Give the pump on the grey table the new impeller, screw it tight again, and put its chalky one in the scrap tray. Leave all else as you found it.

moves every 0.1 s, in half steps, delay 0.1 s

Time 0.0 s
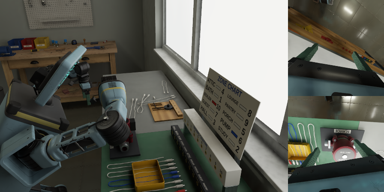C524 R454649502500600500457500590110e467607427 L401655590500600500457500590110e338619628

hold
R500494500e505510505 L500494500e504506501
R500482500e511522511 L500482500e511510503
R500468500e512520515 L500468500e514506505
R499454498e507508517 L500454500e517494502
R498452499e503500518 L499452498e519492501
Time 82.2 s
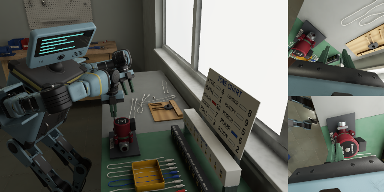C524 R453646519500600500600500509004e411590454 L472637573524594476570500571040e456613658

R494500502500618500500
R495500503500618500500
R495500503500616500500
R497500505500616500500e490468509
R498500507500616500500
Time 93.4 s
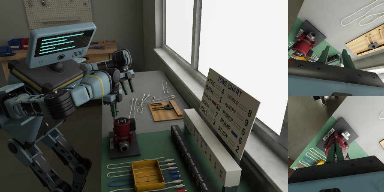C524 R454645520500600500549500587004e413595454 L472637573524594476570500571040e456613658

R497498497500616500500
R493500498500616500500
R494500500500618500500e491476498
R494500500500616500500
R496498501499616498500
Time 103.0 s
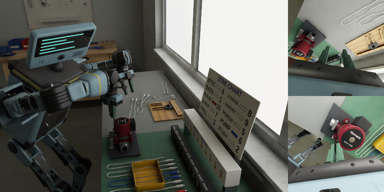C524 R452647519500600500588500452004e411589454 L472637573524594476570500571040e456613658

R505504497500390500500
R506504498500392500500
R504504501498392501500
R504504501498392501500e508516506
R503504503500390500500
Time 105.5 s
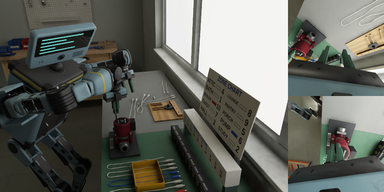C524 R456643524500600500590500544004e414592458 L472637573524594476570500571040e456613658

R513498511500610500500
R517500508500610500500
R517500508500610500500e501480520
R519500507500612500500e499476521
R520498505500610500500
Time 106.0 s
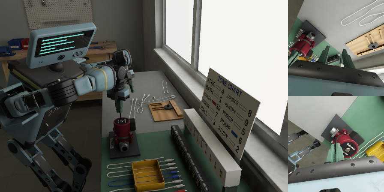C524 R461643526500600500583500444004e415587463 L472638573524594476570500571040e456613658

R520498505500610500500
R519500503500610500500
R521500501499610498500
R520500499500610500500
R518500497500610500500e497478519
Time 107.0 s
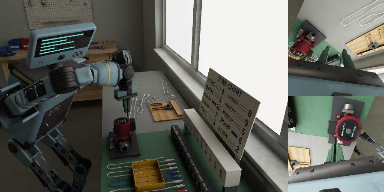C524 R471643526500600500410500456004e415578473 L472637573524594476570500571040e456613658

R508500498500610500500e494476522
R506500500500602500500
R502500499500562500500
R500500500500522500500
hold
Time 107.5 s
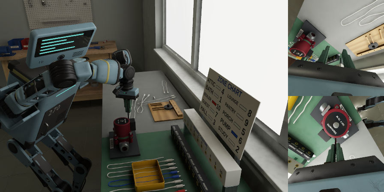C524 R472643525500600500406500535004e413573477 L472637573524594476570500571040e456613658

hold
R499508498
R499516498
R499516498
R502512499
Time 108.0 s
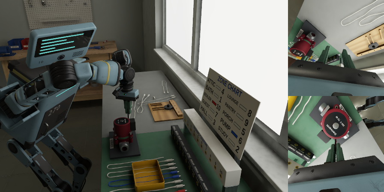C524 R472646525500600500406500535004e413573477 L472637573524594476570500571040e456613658

R502512499
R500512500
hold
R500504500
hold
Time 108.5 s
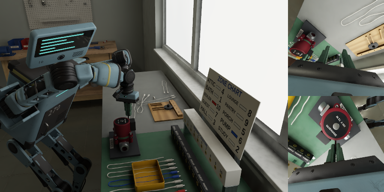C524 R472648525500600500406500535004e414574477 L472637573524594476570500571040e456613658

hold
R498500501501454502500
R494502500501406502500
R493502498502388499500
R493502498502386499500
R495502495500388500500
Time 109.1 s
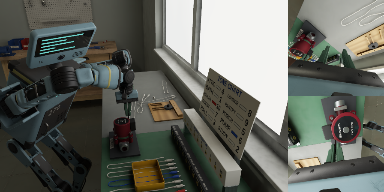C524 R471648525500600500405501469004e415578473 L472637573524594476570500571040e456613658

R495502495498388501500
R497502495499388502500e506520490
R498502492501388502500
R498502492500388500500
R498502492500388500500
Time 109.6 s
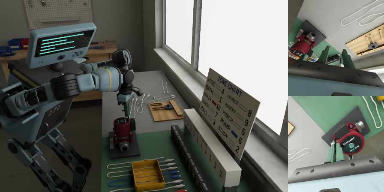C524 R470648524500600501481501402004e416584469 L472637573524594476570500571040e456613658

R500502492498386501500
R502504493499388502500e503516495
R502504493499388502500
R502504493498388501500
R503504495498386501500
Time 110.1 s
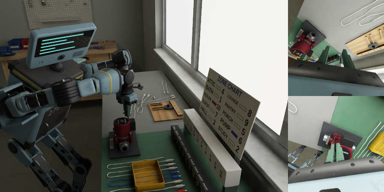C524 R471648523500600501577500436004e417589466 L472637573524594476570500571040e456613658

R505504497498386501500
R505504497498388501500
R506504498499388502500e503512503
R504504499499388502500
R504504501498388501500
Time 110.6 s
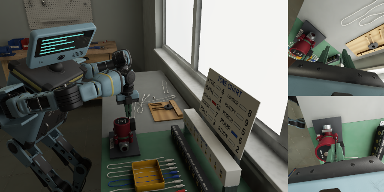C524 R472648522500600501593500537004e418594466 L472637573524594476570500571040e456613658

R502504501500386500500
R503504503500386500500
R501504504498388501500e503508505
R499504504498388501500
R497504503499386502500
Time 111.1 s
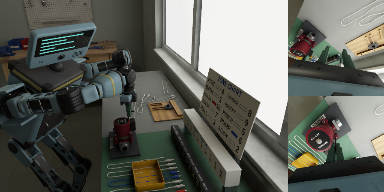C524 R473647524501600500512500599004e420597467 L472637573524594476570500571040e456613658

R497504503499394502500
R496496501499434502500
R498490499499484502500
R499488496499546502500
R501492496498594501500e496484501
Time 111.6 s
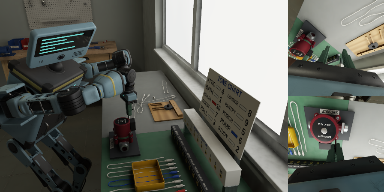C524 R473646524500600500459500591004e420599467 L473637573524594476570500571040e456613658

R501498496500614500500e495484497
R501498496500616500500
R498500494500616500500
R497498497500618500500
R497500495500616500500e495484495
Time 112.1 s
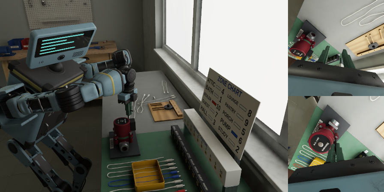C524 R473646523500600500560500580004e419596467 L472637573524594476570500571040e456613658

R497500497500616500500
R495500497500616500500
R493500498500618500500
R494500500500618500500e494476502
R494500502498616501500
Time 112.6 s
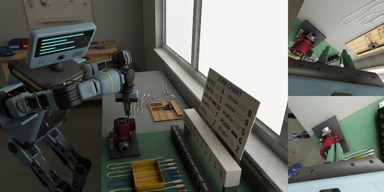C524 R471646522500600501598500482004e418592466 L472637573524594476570500571040e456613658

R495498505498616501500
R497500505500618500500
R497500505499618498500
R497500505500616500500
R500500506500616500500e495476514
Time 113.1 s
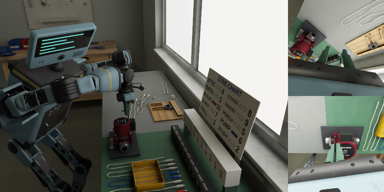C524 R470646523500600500528500404004e416586467 L472637573524594476570500571040e456613658

R500500506500616500500
R502498506500616500500
R502500506500618500500
R503500505500618500500
R505500505500616500500e494474522
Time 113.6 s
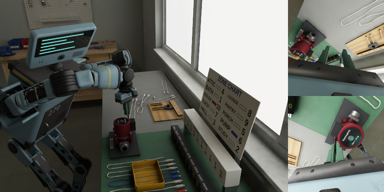C524 R470646524500600500427500432004e415580471 L472637573524594476570500571040e456613658

R505500503500616500500
R504500501500608500500
R502502501500568500500
R500504500
R500506500
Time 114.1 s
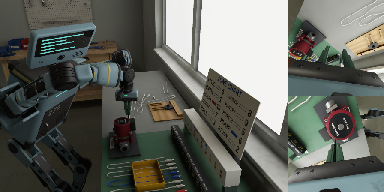C524 R472646525500600500401500510004e414575476 L472637573524594476570500571040e456613658

R500510500500500500500
R500508500
hold
hold
R498502499501450502500
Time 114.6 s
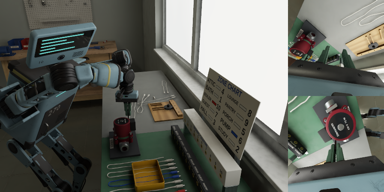C524 R472648525500600500401500511004e414575476 L472637573524594476570500571040e456613658

R495502497501402502500
R495502495501384502500
R495502495500382500500
R495502495500384500500e504518482
R496502493500382500500
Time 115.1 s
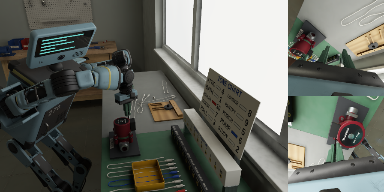C524 R471648524500600500431500428004e415580471 L472637573524594476570500571040e456613658

R498502492498382501500
R500502492499382502500
R500502492499382502500
R500502492500384500500
R502504493500382500500e502514493
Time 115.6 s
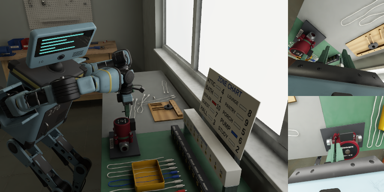C524 R470648523500600500535500406004e417587467 L473637573524594476570500571040e456613658

R504504493498384501500
R505504495498382501500
R505504495498382501500
R505504497498382501500
R505504497498384501500
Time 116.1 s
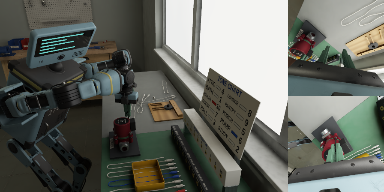C524 R472647522501600501599499490004e418591466 L472637573524594476570500571040e456613658

R506504498498384501500
R504504501498382501500e506510509
R504504501498384501500
R502504501498382501500
R501504504498382501500
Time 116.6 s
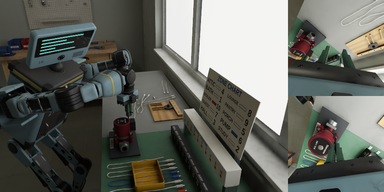C524 R473647523500600501553499585004e419595466 L472637573524594476570500571040e456613658

R499504504499384502500
R499504502499382502500
R497504503501390502500e503506503
R496496501498432501500
R498490499498484501500
